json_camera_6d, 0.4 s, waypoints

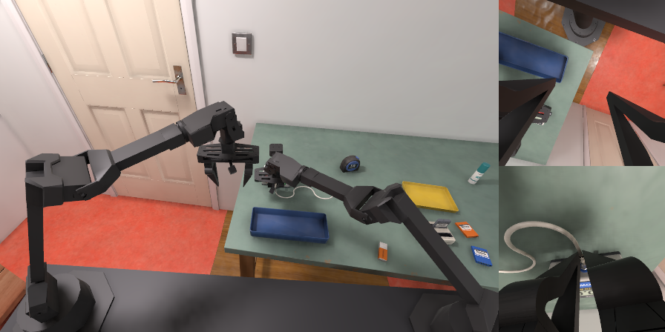R 100 75 940, 8 44 90, -100 0 9, 5. L -50 42 666, 1 77 64, -100 -1 3, 66. Camera 1514, 0 -75 -67
{"right": {"position": [0.100, 0.075, 0.940], "rotation": [-0.044, 0.899, -0.436, -0.996, -0.004, 0.091], "gripper": 0.005}, "left": {"position": [-0.050, 0.042, 0.666], "rotation": [-0.035, 0.638, -0.769, -0.999, -0.013, 0.034], "gripper": 0.066}}

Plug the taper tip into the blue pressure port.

{"right": {"position": [0.098, 0.075, 0.941], "rotation": [-0.276, 0.873, -0.401, -0.958, -0.218, 0.184], "gripper": 0.000}, "left": {"position": [-0.050, 0.042, 0.666], "rotation": [-0.035, 0.638, -0.769, -0.999, -0.014, 0.034], "gripper": 0.066}}
